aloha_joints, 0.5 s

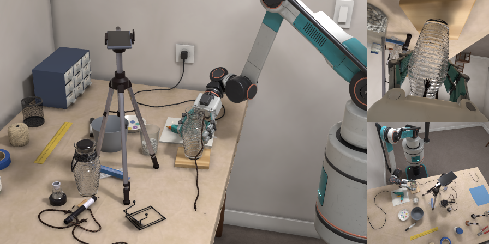R joints 32 62 162 61 105 -99, 586 -99 111, 23 85 -47, -97 26 0, 83. Torso joints 142. Camera 300 1512 1017, 17 -87 -47, -98 -21 3
[0.563, 1.077, 2.823, 1.061, 1.837, -1.720, 0.70, 0.142]

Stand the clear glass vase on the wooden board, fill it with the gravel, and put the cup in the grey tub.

[0.562, 1.088, 2.827, 1.063, 1.837, -1.719, 0.96, 0.141]
